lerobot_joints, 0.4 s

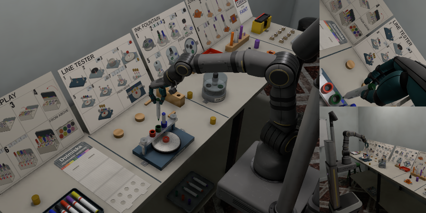R joints -75 3 -60 106 -4 36 7, 495 124 1062, 0 -3 -100, 98 18 0, 10, tips 13 28 105, 20 50 105, 6 51 106. Torso joints 531. Base. Camera -228 975 1920, 50 -60 -62, -77 -64 -1
{"j1.pos": -75.1, "j2.pos": 2.8, "j3.pos": -60.2, "j4.pos": 106.3, "j5.pos": -3.7, "j6.pos": 35.9, "j7.pos": 7.2, "grip.pos": 12, "thumb_x.pos": 13.0, "thumb_y.pos": 27.8, "thumb_z.pos": 104.7, "index_x.pos": 20.1, "index_y.pos": 49.8, "index_z.pos": 105.4, "middle_x.pos": 5.8, "middle_y.pos": 50.5, "middle_z.pos": 105.7, "t1.pos": 531.1, "forward.pos": 0.0, "left.pos": 0.0, "turn_left.pos": 0.0}

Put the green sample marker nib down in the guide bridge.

{"j1.pos": -74.3, "j2.pos": 3.6, "j3.pos": -59.1, "j4.pos": 109.5, "j5.pos": -1.3, "j6.pos": 32.1, "j7.pos": 4.4, "grip.pos": 0, "thumb_x.pos": 12.9, "thumb_y.pos": 32.0, "thumb_z.pos": 103.8, "index_x.pos": 19.9, "index_y.pos": 49.7, "index_z.pos": 104.8, "middle_x.pos": 5.6, "middle_y.pos": 47.1, "middle_z.pos": 104.5, "t1.pos": 531.1, "forward.pos": 0.0, "left.pos": 0.0, "turn_left.pos": 0.0}
